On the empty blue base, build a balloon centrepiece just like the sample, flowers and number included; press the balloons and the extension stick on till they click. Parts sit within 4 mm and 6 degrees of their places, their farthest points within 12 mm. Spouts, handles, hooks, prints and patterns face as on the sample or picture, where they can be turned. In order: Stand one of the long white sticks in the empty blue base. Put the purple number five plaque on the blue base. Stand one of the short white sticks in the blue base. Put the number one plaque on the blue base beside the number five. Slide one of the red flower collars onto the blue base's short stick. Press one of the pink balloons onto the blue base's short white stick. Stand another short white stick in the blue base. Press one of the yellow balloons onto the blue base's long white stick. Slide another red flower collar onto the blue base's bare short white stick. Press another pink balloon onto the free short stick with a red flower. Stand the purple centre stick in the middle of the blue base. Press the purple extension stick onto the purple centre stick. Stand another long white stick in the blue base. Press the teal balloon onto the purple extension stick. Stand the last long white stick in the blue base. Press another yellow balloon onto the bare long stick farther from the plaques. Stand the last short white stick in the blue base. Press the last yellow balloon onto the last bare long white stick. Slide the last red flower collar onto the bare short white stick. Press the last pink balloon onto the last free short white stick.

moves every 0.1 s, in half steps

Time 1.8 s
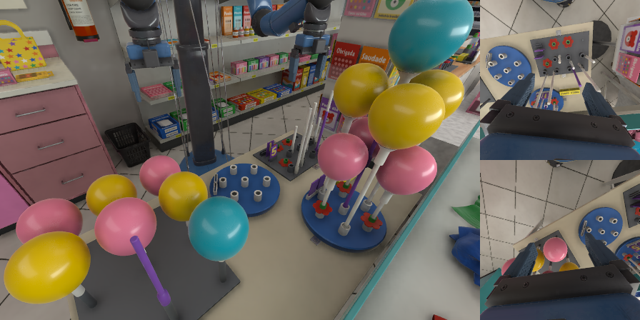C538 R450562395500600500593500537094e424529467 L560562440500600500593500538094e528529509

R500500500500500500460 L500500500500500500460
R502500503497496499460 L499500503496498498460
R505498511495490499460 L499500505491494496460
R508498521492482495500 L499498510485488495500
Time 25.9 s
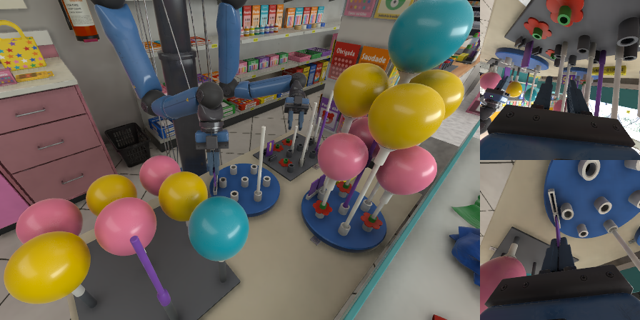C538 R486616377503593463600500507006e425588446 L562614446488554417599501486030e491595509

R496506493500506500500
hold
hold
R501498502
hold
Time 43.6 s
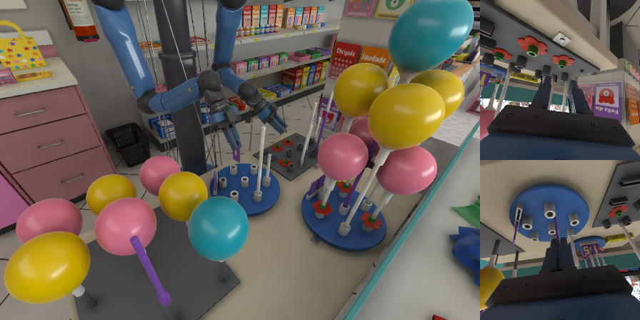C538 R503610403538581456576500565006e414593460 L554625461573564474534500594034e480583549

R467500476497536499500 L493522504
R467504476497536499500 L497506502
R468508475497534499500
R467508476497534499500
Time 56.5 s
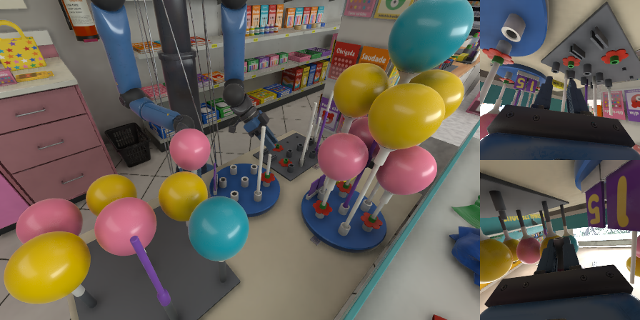C538 R475611371531522408595500532017e392595472 L539617421564574479532500595030e498595511

R591468538499486498500 L554494589502486508500
R591464538497486499500 L554494589502484508500
R591464538498486501500 L553496587503484510500
R590464536500486500500 L549496580502488508500
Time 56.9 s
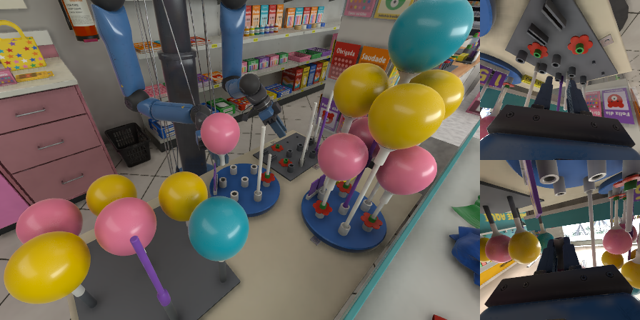C538 R496604380541520411591500542017e400595466 L551616441560579487521500598030e494594522

R589462535500484500500 L544496572501490506500
R590466529500486500500 L532496556503490505500
R592474521502488499500 L524496539502492503500
R587488508503490501500 L512498520
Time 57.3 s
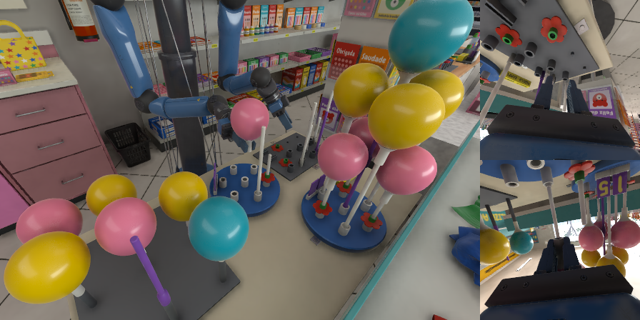C538 R516597386550520416586500551017e412594462 L558615454557582492514500599030e489593525

R576500498503492501500 L503500505
R559506492503494501500
R537506492
R518504496
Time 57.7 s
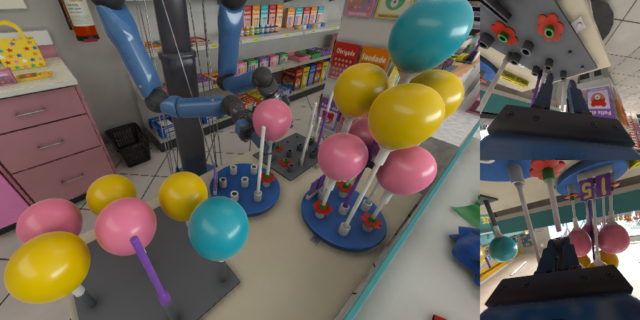C538 R530597385553522418584500554017e423591459 L559615455557582492514500599030e488593526

hold
hold
hold
R499506498
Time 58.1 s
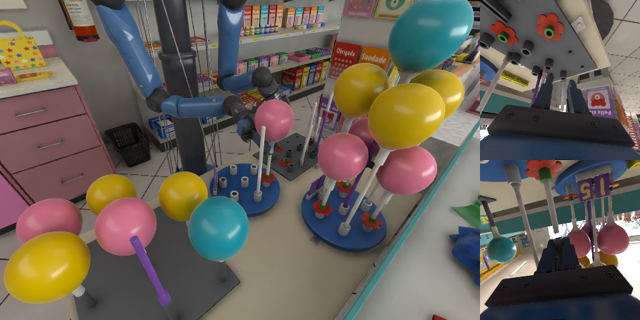C538 R531598385553522418584500554017e424591459 L559615455557582492514500599030e488593526

R499512498
R500512500
R498512501
R498512501501498502500
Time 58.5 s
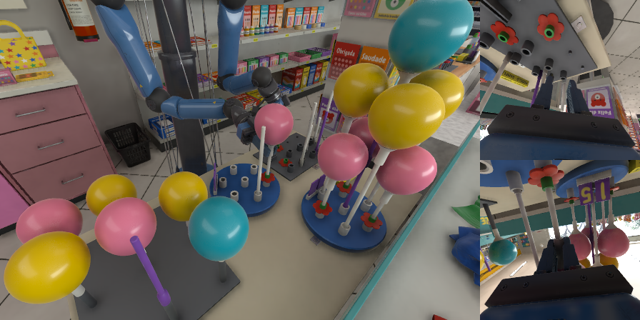C538 R530601385553522418584500554017e424591459 L559615455557582492514500599030e488593526

R500512500
hold
R500502500
hold
hold
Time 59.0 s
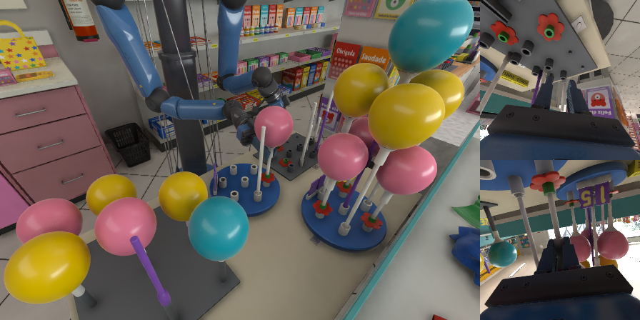C538 R530602385553523419584500555017e423591459 L559615455557582492514500599030e488593526

R500506500
R498514501
R497522499503502501500
R498528497504502502500
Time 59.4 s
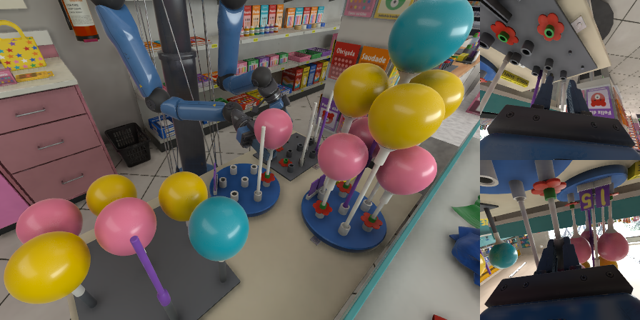C538 R530604385553523419584500555017e423591459 L559615455557582492514500599030e488593526

R498536497505502504500
R495544496508502505500
R497546495
R497546495509500506500
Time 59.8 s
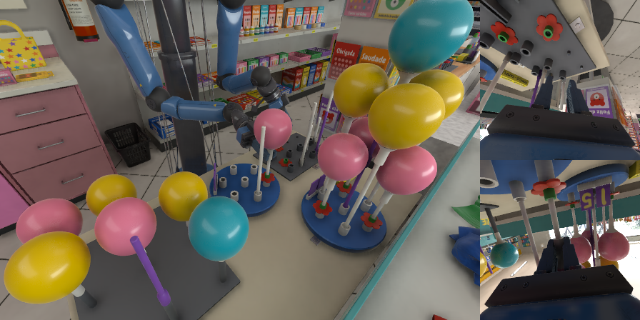C538 R530604385553522418584499554017e424591458 L558615456557582492514500599030e488593526

hold
hold
R494550494
R494550494
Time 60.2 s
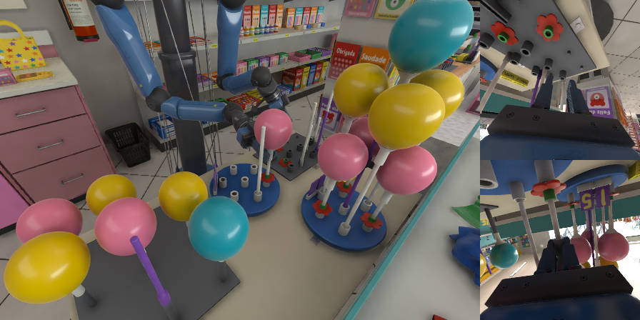C538 R530604385553522418584500554017e424591458 L558615456557582492514500599030e488593526

R496554493510502508500
hold
R496556493
hold
hold
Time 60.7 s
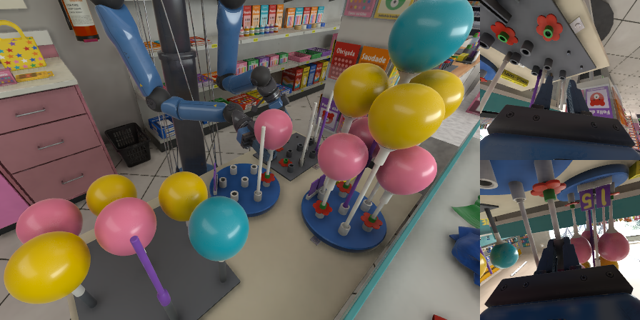C538 R530604385553522418584500554017e424591458 L558615456557582492514500599030e488593526

R495540496509500506500
R496524498505500504500
R499514498
R500506500504500502500
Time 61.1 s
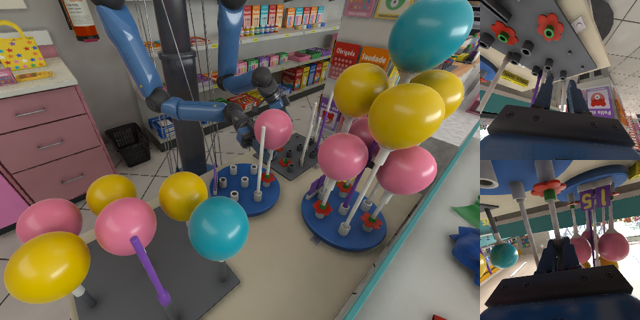C538 R530604385553522418584500554017e424591459 L559615455557582492514500599030e488593526

R498504501
hold
R498504501501500502500
hold
R500504500501500502510
R500504500501500502505
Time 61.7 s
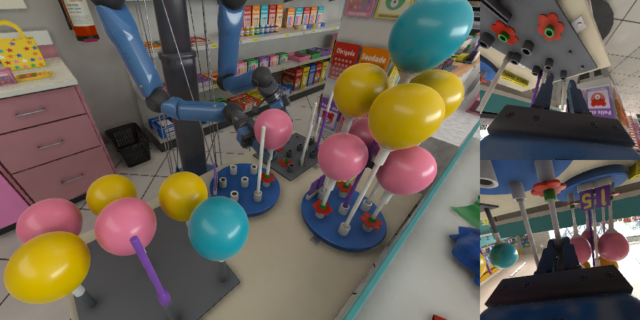C538 R530604385553522418584500554017e423591459 L559615455557582492514500599030e488593526

hold
R498504501
hold
hold
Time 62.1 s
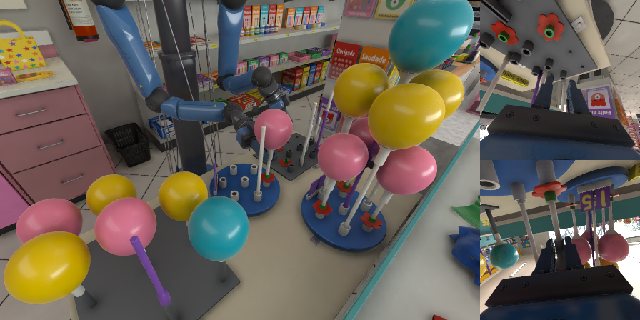C538 R530605385553523418584500554022e423591459 L559615455557582492514500599030e488593526

hold
hold
R500500500500500500516 L506500494499500494500
R499500503 L512498486497500488500
R492498514 L518498480497500483500
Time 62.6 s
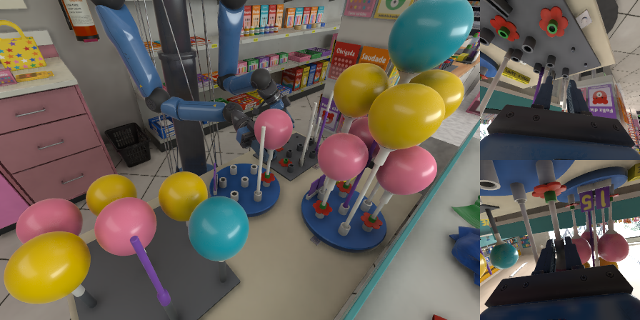C538 R530605386553523418584500554022e423591459 L561615453562578491514500599030e489593526

R481496526 L522498475496500479500
R467494534500498500500 L524498471496500474500
R453490531500496500500 L525496468497500472500
R433488506503492501500 L523496472496500474500
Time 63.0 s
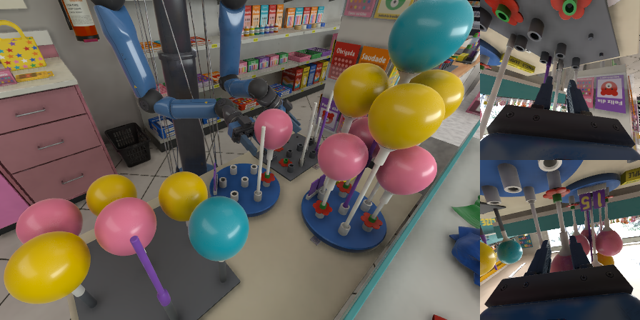C538 R521603392555524420582500557038e415593462 L566614446576564490514500599030e491593525

R417486476503490501500 L520496476496500479500
R411484461503488501500 L515496479497502483500
R408484457502488503500 L510498485499502487500
R408484460502488503500
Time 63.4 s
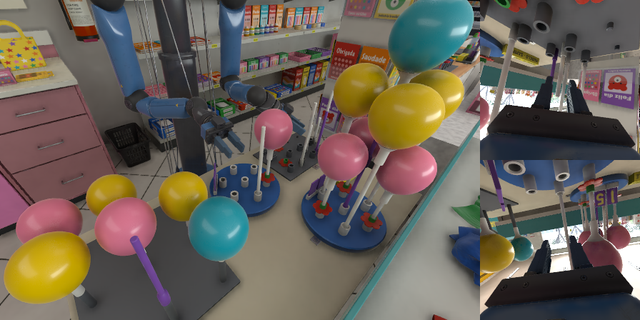C538 R501600383562527426577500564038e399595467 L569614442583555488514500599030e492594523

R409484462501490502500 L502500499
R406484466501490502500
R405486467501490502500
R405488467501492502500
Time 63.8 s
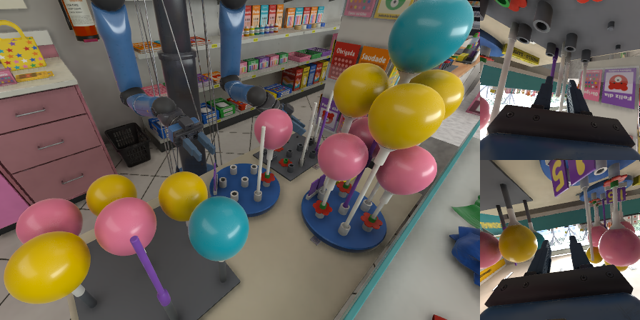C538 R480596375567528431572500570038e391594475 L569614442583555488515500599030e492594523

R406490468500492500500
R407492470499490498500
R407492470499490498500
R414490470496490498500
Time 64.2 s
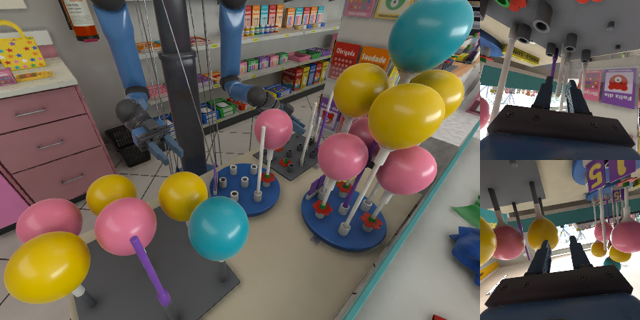C538 R459594368572527436566499575038e393594481 L569614442583555488515500599030e492594523

R423492474496490498500
R440496478499492498500
R460498484500494500500
R479500492
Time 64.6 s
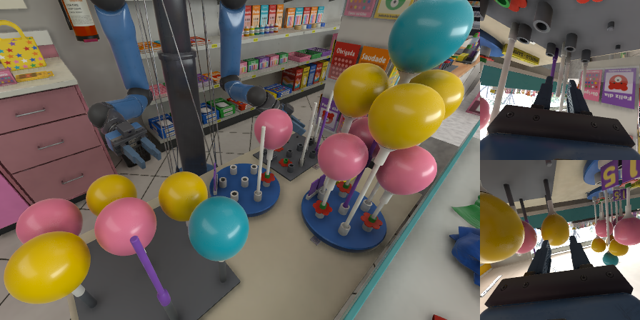C538 R447593364576526440562500579038e398594478 L569614442583555488515500599030e492594523

hold
hold
hold
L512508500
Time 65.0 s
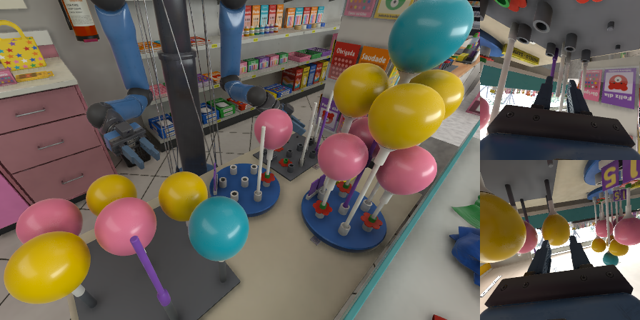C538 R446593364576526440562500579038e398594477 L570614442583555488515500599030e492594523

L524516497
L532520495500498500500
L535522495
L528518497
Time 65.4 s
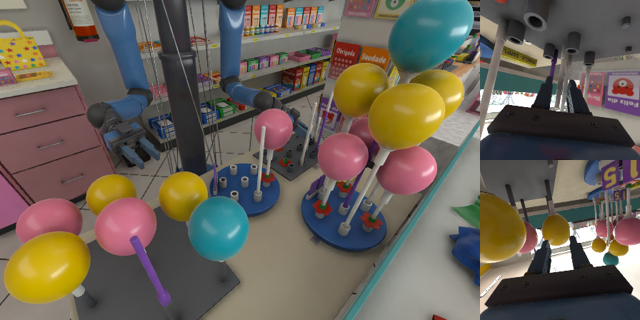C538 R447593364576526440562500579038e398594477 L577619441583555489514500599030e492594520

L520514497
L511506498
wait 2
L498500501500500500470
hold
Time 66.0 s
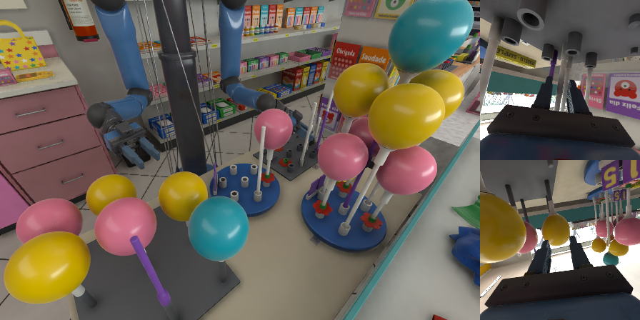C538 R446593364576526440562500579038e398594477 L579620441583555489514500599030e493594518

hold
hold
hold
hold
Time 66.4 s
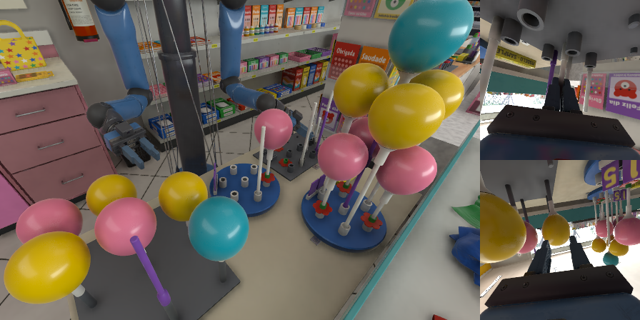C538 R446593364576526440562500579038e398594477 L579620441583555489514500599008e493594518

hold
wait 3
L500482500
L499464498
L492454495500502500500
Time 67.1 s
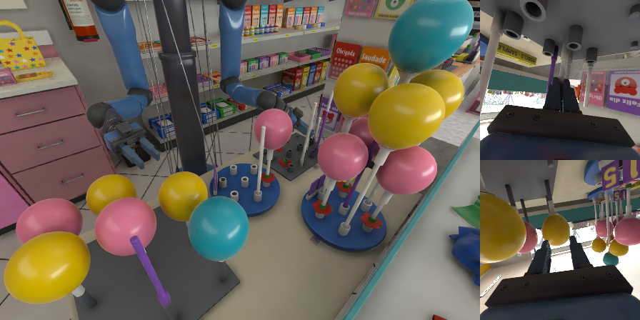C538 R447593364576526440562500579038e398594477 L579616441583555489514500599008e493594518

L482452490500504500500
L455460476500508500500
L427474460500514500500
L414484454500518500500
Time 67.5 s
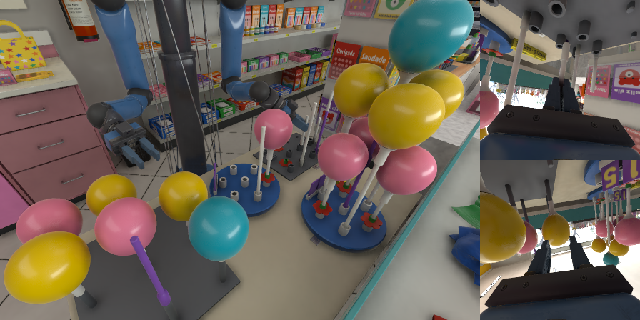C538 R447593364576526440562500579038e398594477 L569608436582555483520500598008e494594519

L409490450500518500500
L408494448500518500500
L409494447500518500500
L410494445500520500500
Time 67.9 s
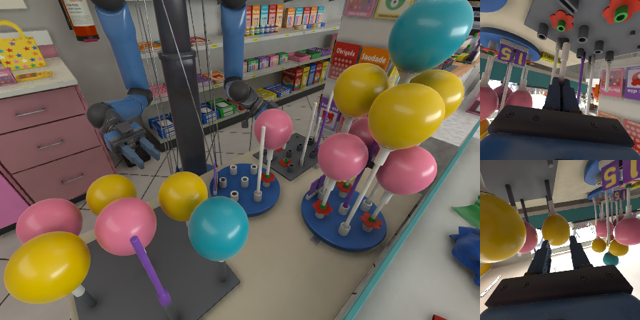C538 R446593364576526440562500579038e398594477 L549605424579554472534500594008e497594518

L411494442500520500500
L412494436498520501500
L416496432498520501500
L421496429500520500500
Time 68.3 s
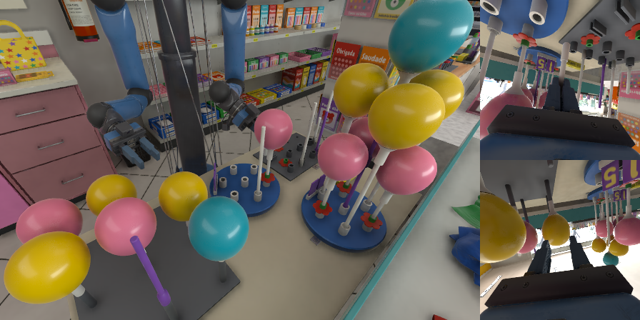C538 R447593364576526440562500579038e398594477 L531604412575554461546500589008e498595509

L425496424500520500500
L431496418500520500500
L437498412500522500500
L445504409501522502500
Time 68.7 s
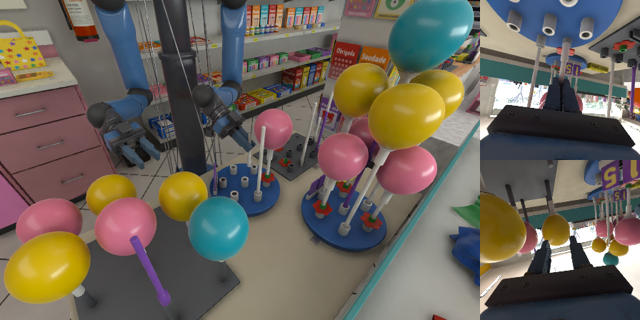C538 R446593364576526440562500579038e398594477 L514603392568553449560500580008e495594496

L451510408499520503500
L461512413499518503500
L471514426501516502500
L482514443500512500500
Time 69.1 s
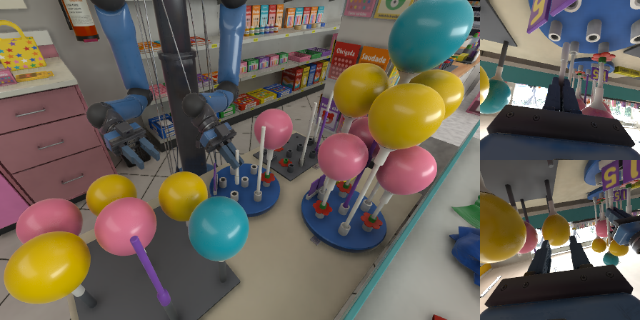C538 R446593364576526440562500579038e398594477 L505606373560555441570500571008e491591483

L488512461500508500500
L496506482
hold
hold
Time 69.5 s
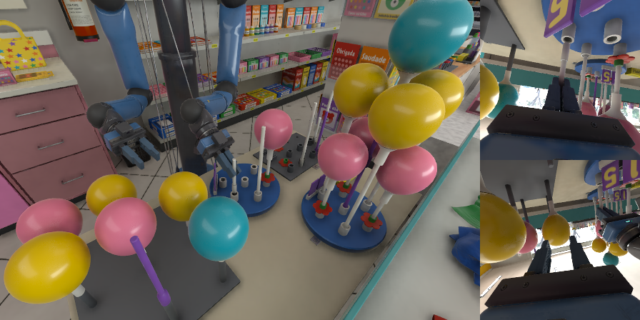C538 R446593364576526440562500579038e398594477 L504608367557555439573500568008e490590479

hold
L500504500
L500510500
L500514500500502500500
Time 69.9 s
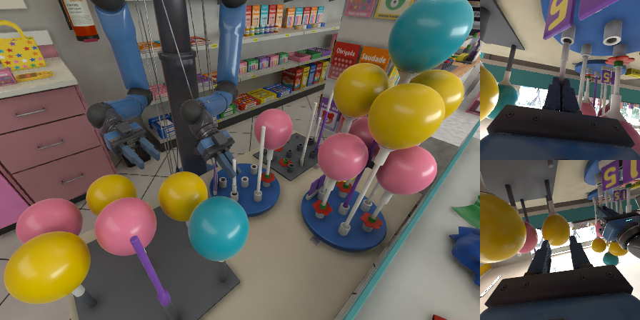C538 R446593364576526440562500579038e398594477 L504609367557555439573500569008e490590479

L501518502
L501524502
L498532501
L501540502501500502500
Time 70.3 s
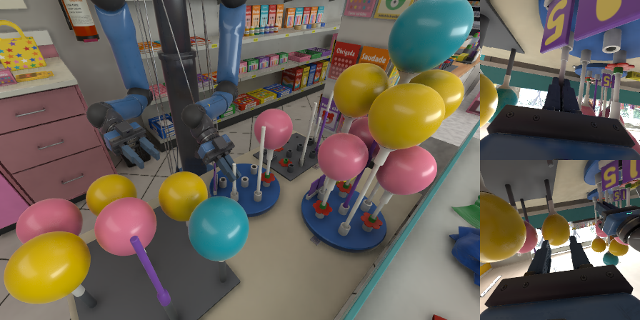C538 R446593364576526440562500579038e398594477 L504612368557554438573500568008e491590480

L503542501504500502500
L503534501
L503520501504500502500
L501514502
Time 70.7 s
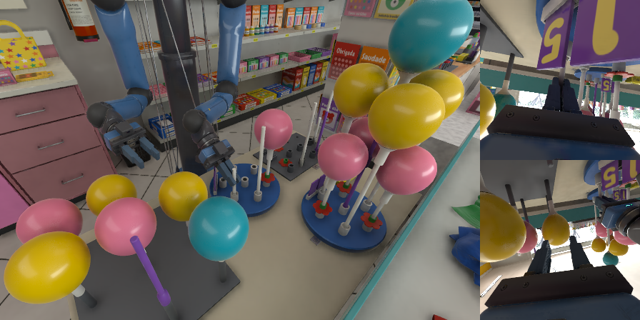C538 R446593364576526440562500579038e398594477 L504617368557554438573500568008e491590481

L501506502501500502500
L500504500
hold
R500498500
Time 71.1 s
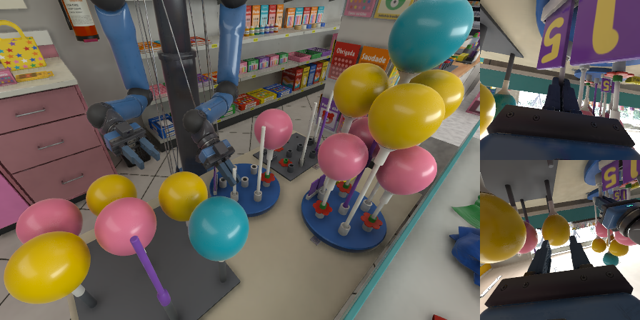C538 R447594364576526440562500579038e398594477 L504617368557554438573500568008e491591481

hold
L500500500500500500500
hold
hold
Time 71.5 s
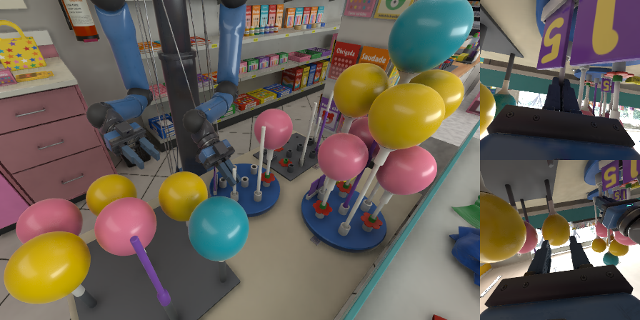C538 R446593364576526440562500579038e398594477 L504617368557554438573500568008e491591481

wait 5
L500500500500500500522
hold
hold
hold
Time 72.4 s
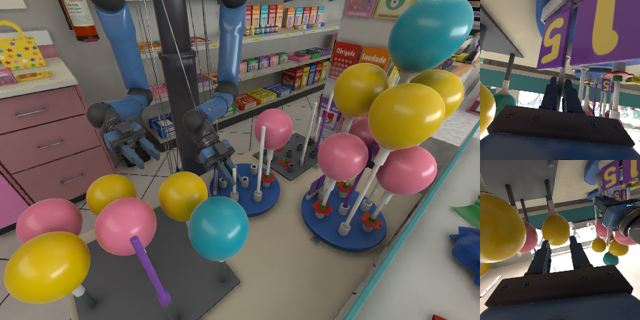C538 R446593364576526440562500579038e398594477 L504617368557554438573500568015e491591481

hold
hold
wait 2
R511512491501504502500 L489496513501500502504
R525526480501510502500 L479492527
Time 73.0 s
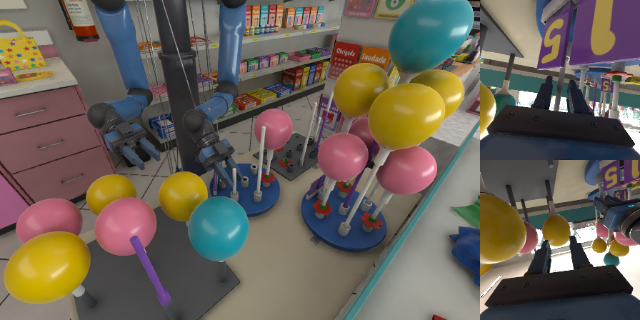C538 R447594364576526440562500578038e398594477 L503616368557554438573500568030e491591482

R538538470501516502500 L477490540501504502500
R545546463504522502500 L485490549503508501500
R552552459505526504500 L514498554505518501500
R556556457503526505500 L546508556508528505500
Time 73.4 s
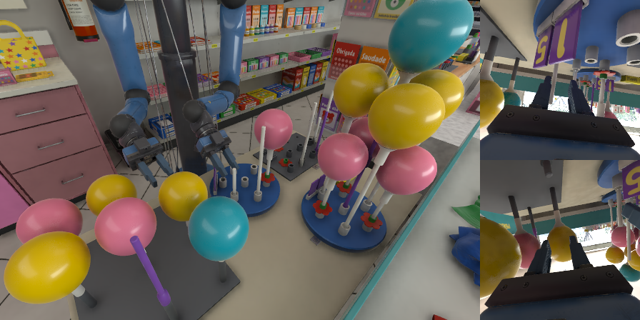C538 R457605355564530429574499567038e396595473 L501615379551557436579500562034e493593492

R551552457502522503500 L563514558509534506500
R543544460504520502500 L566516558508534505500
R533532466503516501500 L566516558508534505500
R523520477501510502500 L569516559509534504500
